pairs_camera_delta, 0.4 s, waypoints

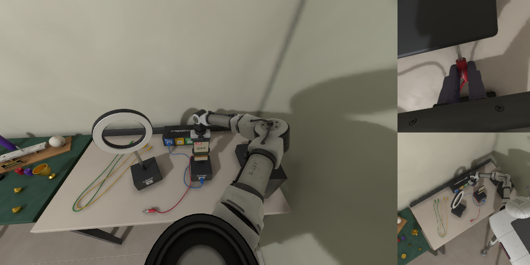R 10 86 828, 0 74 67, 100 -4 4, 13. Base. Camera 683, 0 -72 -70

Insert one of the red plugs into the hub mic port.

position x=+0 y=-7 z=+8 grip=-13 | base forward=+0 left=+0 turn_left=+0.0
